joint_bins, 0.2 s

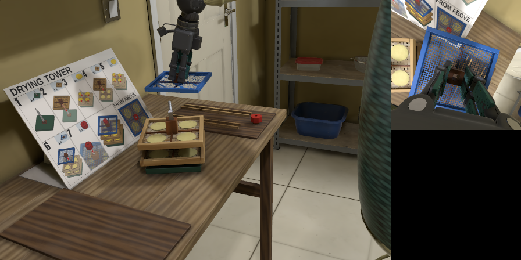R joints 108 44 70 101 -88 -68 34, 818 -176 192, 25 9 -96, 39 -92 2, 29. Torso joints 649. Camera 0 714 560, 59 -69 -43, -78 -63 -7

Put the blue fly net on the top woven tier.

133 123 131 140 128 125 134 0 128
